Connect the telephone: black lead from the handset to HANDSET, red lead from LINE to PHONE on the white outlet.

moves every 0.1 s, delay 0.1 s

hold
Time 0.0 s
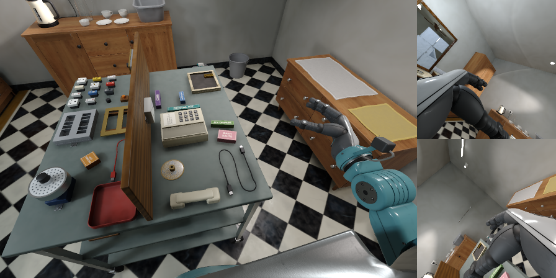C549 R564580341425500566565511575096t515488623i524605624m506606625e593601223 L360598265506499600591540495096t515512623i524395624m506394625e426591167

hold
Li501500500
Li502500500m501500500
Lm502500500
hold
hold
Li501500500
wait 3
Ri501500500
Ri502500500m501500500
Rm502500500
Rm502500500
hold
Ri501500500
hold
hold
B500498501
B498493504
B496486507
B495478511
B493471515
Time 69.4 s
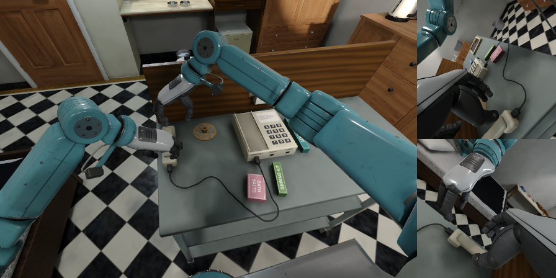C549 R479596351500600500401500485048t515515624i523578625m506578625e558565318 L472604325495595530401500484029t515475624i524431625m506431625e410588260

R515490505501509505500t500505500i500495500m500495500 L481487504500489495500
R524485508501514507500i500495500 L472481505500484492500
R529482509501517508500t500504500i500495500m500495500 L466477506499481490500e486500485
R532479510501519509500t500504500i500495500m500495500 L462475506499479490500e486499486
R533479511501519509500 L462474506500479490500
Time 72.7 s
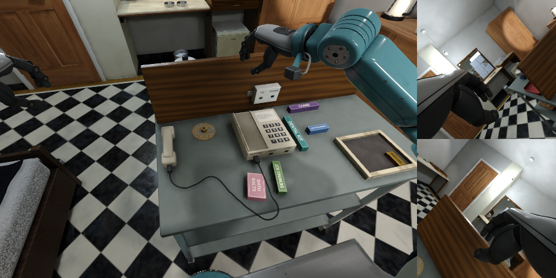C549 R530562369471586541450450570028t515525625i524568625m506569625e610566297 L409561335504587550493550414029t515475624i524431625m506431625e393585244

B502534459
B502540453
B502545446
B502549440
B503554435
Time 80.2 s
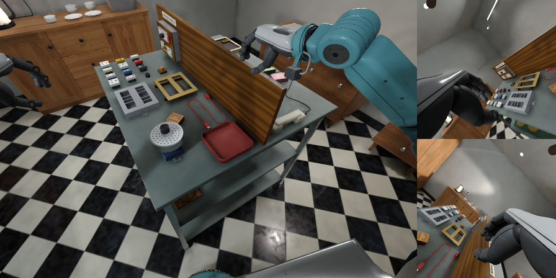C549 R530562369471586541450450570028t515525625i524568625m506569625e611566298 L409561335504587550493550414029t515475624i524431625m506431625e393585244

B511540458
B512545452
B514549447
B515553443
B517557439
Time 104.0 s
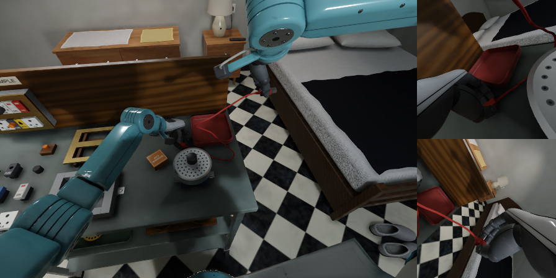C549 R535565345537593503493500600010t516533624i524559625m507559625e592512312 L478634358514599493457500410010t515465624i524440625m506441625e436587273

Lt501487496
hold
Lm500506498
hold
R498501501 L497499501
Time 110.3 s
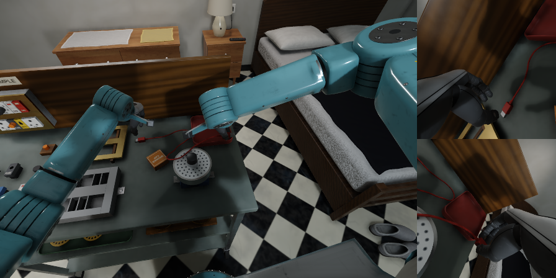C549 R516610350528596502494500600010t516533624i524559625m506559626e572536322 L439620365479598499502500400029t515475624i524432625m507431625e424583273

L500520501500488500500t500499500
L500521501500487500500t500497500
L500519501500490500500t500492498i499504499m500504499
L501516501501495500500t500499500i500499500m500500501
L500514500t500495499i500502500m500502500
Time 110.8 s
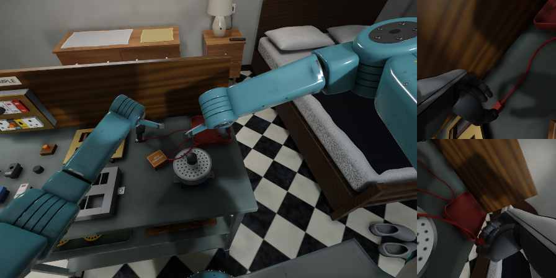C549 R516610350528596502494500600010t516533624i524559625m506559626e572536322 L439630365480598495522499402024t515472624i524433625m507432625e431584274

L500512499t500504501i500499501m500499501
L500507500500500500500
hold
hold
Lt500498500i501501500m500503500
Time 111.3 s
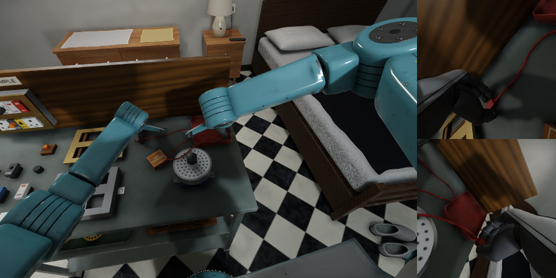C549 R516610350528596502494500600010t516533624i524559625m506559626e572536322 L439634365480598496523501403024t515472624i523435625m507433625e432585274

Lt500496500i501504500m500505500
Lm500505500
L500502499t500496500i500504500m500505500
Lt500497500i500504500m500505500
Lt500497500i500504500m500505500
Lt500501500i500505500m500501500
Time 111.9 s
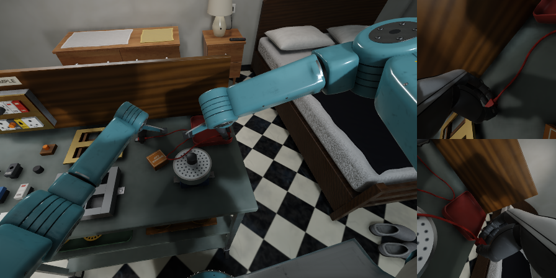C549 R516610350528596502494500600010t516533624i524559625m506559626e572536322 L439634365480598496523501403014t515468624i524438625m507439626e432585274

Lt500496499i499502500m500502499
Lt501488496i499504498m499505497
Lt502479493i498507497m499509496
Lt502479492i499508496m499509495
Li499509497m500510496
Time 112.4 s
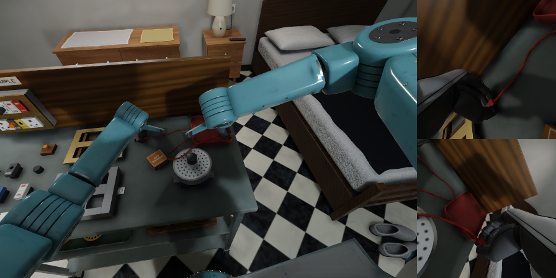C549 R516610350528596502494500600010t516533624i524559625m506559626e572536322 L439634365480598496523501403011t516467624i524440625m506441625e432585274

Lt501481494
Lt501482494i498510497
Lm499510495
R500499500 L500500499
R500491500 L500488499e494496502
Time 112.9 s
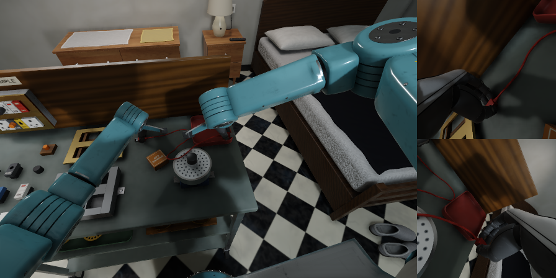C549 R516610350528596502494500600010t516533624i524559625m506559626e572536322 L439634365480598496523501403011t516466624i524440625m507441625e432585274

R500482500 L499473500t501484494i499508497m499508496
R500472500e506481498 L499458500t501487496i499506498m499507497
R501466501501499501500e506479497 L498451497501501500500
R503462501502497502500e512480495 L495447492503502500500t501486496i499507498
R505462501503495503500e518481493 L491448486504504499500t501484494i499508497m500508496
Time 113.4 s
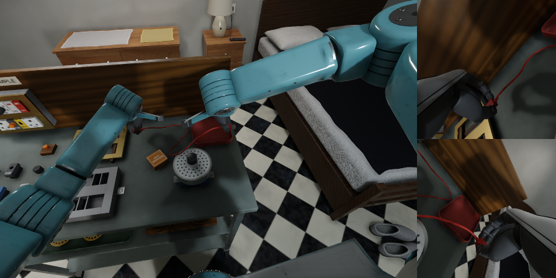C549 R516599350527596503493499600010t516533624i524559625m506559626e574529321 L439618365480598497523501403011t516467624i523440625m506441625e428582275

R508461503505492504500e526481490 L487450482506506498500t501482493i499509497m500509496e486499496
R510462504507489505500e533485487 L484453478508507498500t501481493e469502485
R512462505508488506500e537489483 L484454476509507497500e463499483
R512463505508487507500t503520493e538493481 L483454475509508497500m499510496
R513462505507487507500e540494478 L483453476509508497500
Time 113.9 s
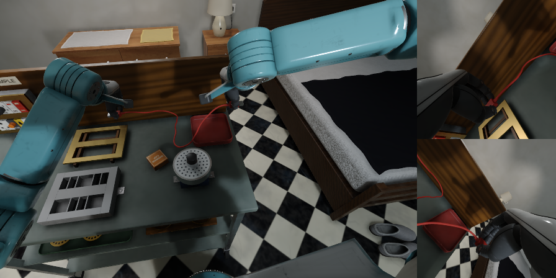C549 R520578352517597516477488597010t516533624i524559625m506559626e590520315 L432591355484598511512513402011t516466624i524440625m507441625e413581269

R513463505507488508500 L484454476509508497500
R513463505507488508500 L483454476508508497500
R512463506507487508500 L483454477508507497500
R513463506506487509500 L483453477509507496500
R513463506506487509500 L483453476509508496500
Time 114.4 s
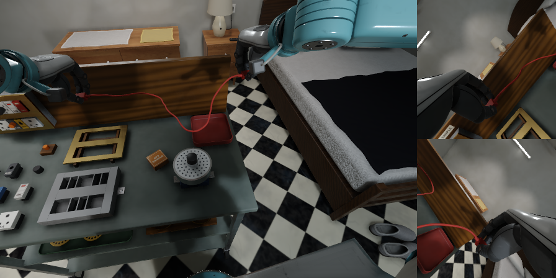C549 R526558355498595531458471586010t516533624i524559625m506559626e609520303 L424566343492595530499530405011t515466624i524440625m507441625e400578261

R513464506506488509500 L483454476508508496500
R512465506505488509500 L483455477508507496500
R511470505504489508500 L484458479507507496500t501484495i498508497m499508496
R510475504504491506500 L486462481507507496500t501487496i499506498m499507497
R507481504503494504500e507500491 L489472486505505497500
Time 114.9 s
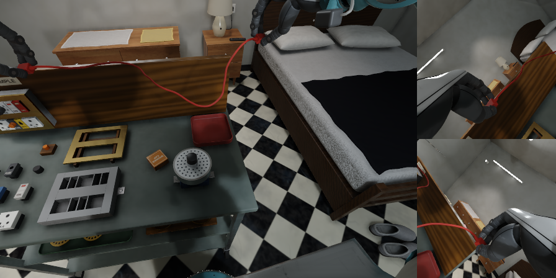C549 R531539359474589537446455572010t516533624i524559625m506559626e621524292 L415542331503589545489545411011t515466624i524440625m507441625e391571257

R504487503502496503500e504498494 L493483492503503498500
R502494502501498502500 L497492497
hold
L500500500
hold
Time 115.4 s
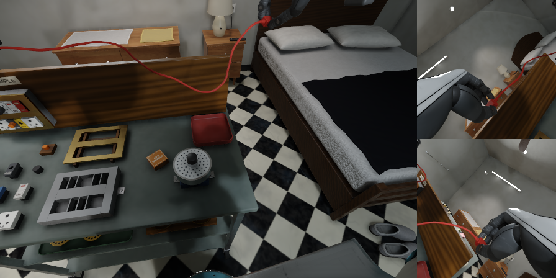C549 R533533360467587538444450566010t516533624i524559625m506559626e623524290 L412533326509587549486550415011t515467624i524440625m506441625e389568256

hold
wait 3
B499497504
B497492510
B495487518
B493482525
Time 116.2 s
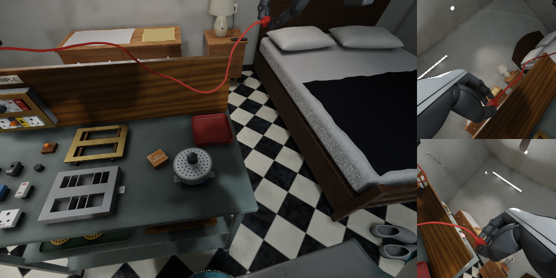C549 R533533360468587538444450566010t516533624i524559625m506559626e623524290 L412533326509587549486550415011t515467624i524440625m506441625e389568256

B491476533
B490470540
B488465546
B486461552
B485457558
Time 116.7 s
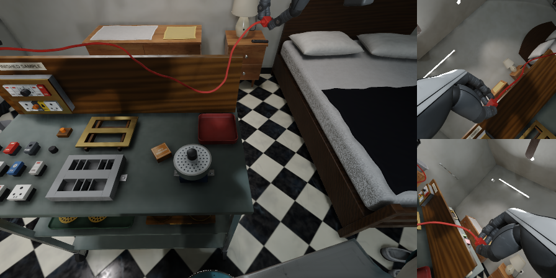C549 R533533360468587538444450566010t516533624i524559625m506559626e623524290 L412533326509587549486550415011t515467624i524440625m506441625e389568256

B485454564
B484450568
B483447572
B482444575
B482442578
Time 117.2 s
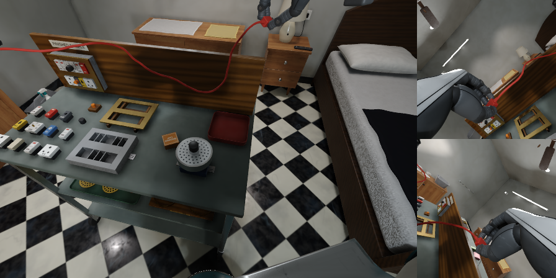C549 R533533360468587538444450566010t516533624i524559625m506559626e623524290 L412533326509587549486550415011t515467624i524440625m506441625e389568256

B482441579
B481440581
B481440581
B481440581
B481440580
